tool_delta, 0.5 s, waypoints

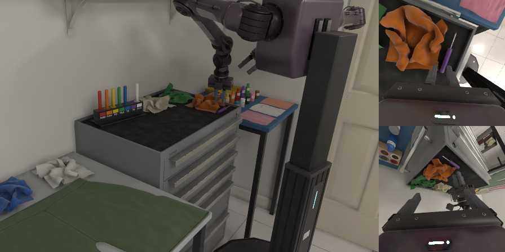R 303 387 1693, -72 67 -18, 24 0 -97, 110. L 181 524 1584, 6 98 17, 95 0 -32, 24. Base. Camera 1545, 3 39 92, 100 -7 0

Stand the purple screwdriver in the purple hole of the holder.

R500500500 L515513506494507528500 B500500500
